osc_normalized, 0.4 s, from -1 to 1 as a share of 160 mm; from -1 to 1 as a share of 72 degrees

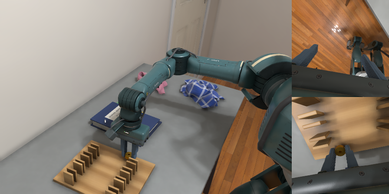R 496 -136 38, 0 1 -100, 87 -49 -1, 25. L 273 390 295, 0 0 -100, 0 -100 0, 110. Base. Camera 531 490 645, -10 -85 -52, -99 8 7

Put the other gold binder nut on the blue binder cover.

[0.047, -0.091, 0.480, -0.005, -0.004, 0.204, 0.64, 0.000, 0.000, 0.000, 0.000, 0.000, 0.000, -1.00, 0.000, 0.000, 0.000]
